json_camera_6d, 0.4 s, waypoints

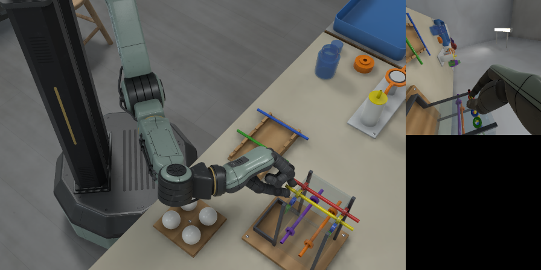R 185 114 1119, 77 52 37, 56 -83 -1, 0, tips 19 44 149, 22 69 151, 8 53 85, -13 49 76. Base. Camera 1903, -1 -60 -80
{"arm": {"position": [0.185, 0.114, 1.119], "rotation": [-0.298, -0.214, 0.930, 0.560, -0.829, -0.012], "gripper": 0.000, "thumb": [0.019, 0.044, 0.149], "index": [0.022, 0.069, 0.151], "middle": [0.008, 0.053, 0.085], "ring": [-0.013, 0.049, 0.076]}, "base": [0.000, 0.000, 0.000]}

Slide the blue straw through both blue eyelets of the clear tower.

{"arm": {"position": [0.185, 0.114, 1.120], "rotation": [-0.298, -0.214, 0.930, 0.560, -0.829, -0.012], "gripper": 0.003, "thumb": [0.019, 0.040, 0.149], "index": [0.021, 0.073, 0.151], "middle": [0.008, 0.053, 0.086], "ring": [-0.013, 0.049, 0.077]}, "base": [0.000, 0.000, 0.000]}
